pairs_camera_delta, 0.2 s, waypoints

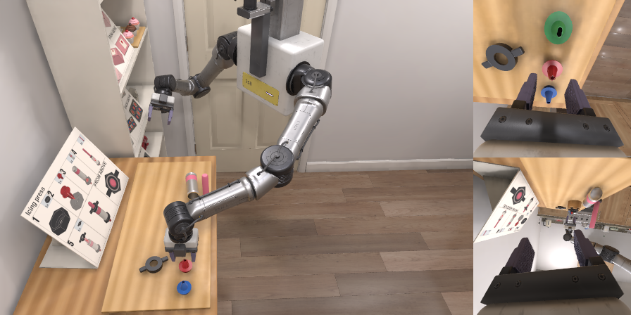R -320 -161 1466, -6 93 -37, 95 17 27, 70. L -163 302 1093, -1 76 65, 100 2 0, 50. Base. Camera 1031, 1 -76 -65

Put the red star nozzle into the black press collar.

R: position x=+0 y=-1 z=+1 rotation rx=+0.4 ry=+0.4 rz=+0.1 | L: position x=-1 y=+7 z=+5 rotation rx=+0.1 ry=+0.0 rz=+0.2 | base forward=+0 left=+0 turn_left=+0.0
